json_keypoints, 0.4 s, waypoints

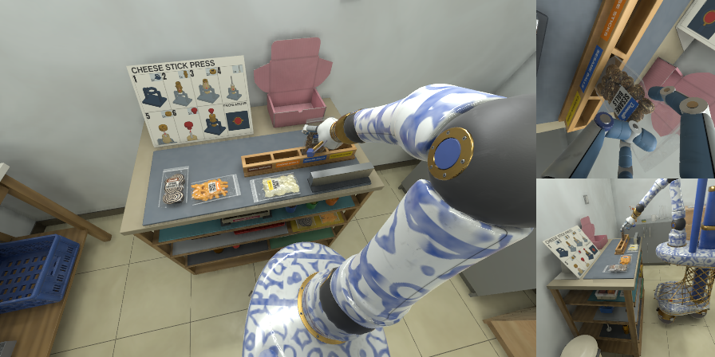R 546 0 938, 65 16 -75, 72 20 67, 62, tips 0 28 103, 39 22 146, -39 22 147. Base. Camera 12 154 1437, 58 2 -82, 4 -100 0
{"arm": {"points": [468.3, -19.0, 1027.4, 516.4, -7.8, 910.5, 575.4, 8.4, 965.3], "thumb": [0.0, 28.4, 102.5], "index": [38.7, 21.8, 146.5], "middle": [-38.8, 21.7, 146.7]}, "base": [0.0, 0.0, 0.000]}

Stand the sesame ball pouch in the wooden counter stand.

{"arm": {"points": [467.5, -18.6, 1023.9, 516.3, -7.2, 907.7, 574.0, 8.7, 961.2], "thumb": [0.0, 28.5, 102.3], "index": [37.3, 22.1, 146.9], "middle": [-37.0, 21.1, 146.5]}, "base": [-0.1, 0.0, 0.000]}
